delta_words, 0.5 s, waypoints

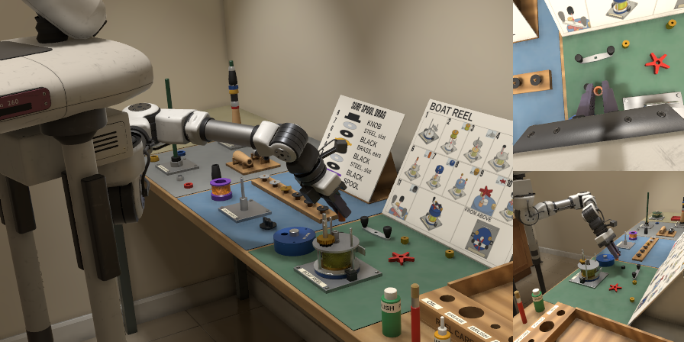R 139 658 1677, 48 83 29, 52 0 -85, 15. Camera 744, -2 31 95, 100 8 0

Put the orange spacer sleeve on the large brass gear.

R left 38 up 92 near 121 ccw 13 close 15
